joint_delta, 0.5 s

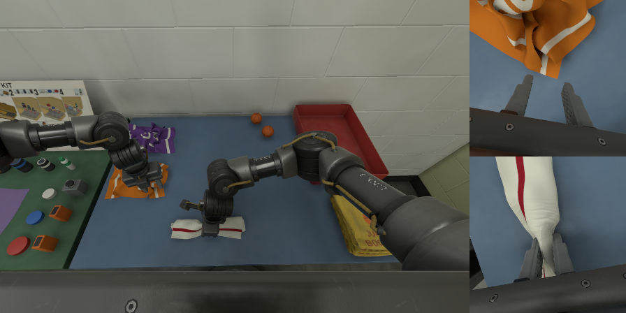R joints 63 -5 -104 96 -65 -30 93, 317 100 821, -1 26 -96, 100 3 0, 15. L joints 76 44 -102 108 -72 -16 -9, 443 301 869, 0 0 -100, 32 -95 0, 42. Torso joints 824. Base. Head 0 54. Camera 123 0 1510, 58 0 -81, 0 -100 0

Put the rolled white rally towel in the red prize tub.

R534505528549453518555492 B500500500 E500500
